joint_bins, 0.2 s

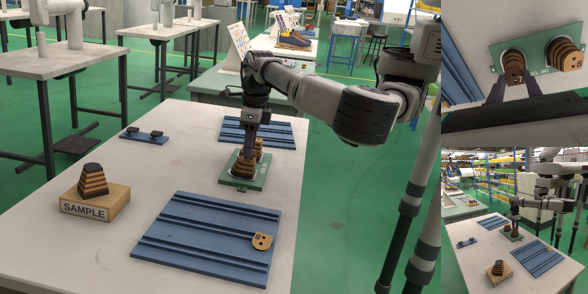R joints -82 95 85 133 83 91 -57, 576 93 91, 0 0 -100, 11 -99 0, 39. Torso joints 612. Base. Camera 345 1025 494, 29 -87 -39, -93 -35 8

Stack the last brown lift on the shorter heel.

128 128 129 128 129 128 128 71 128 128 128 128
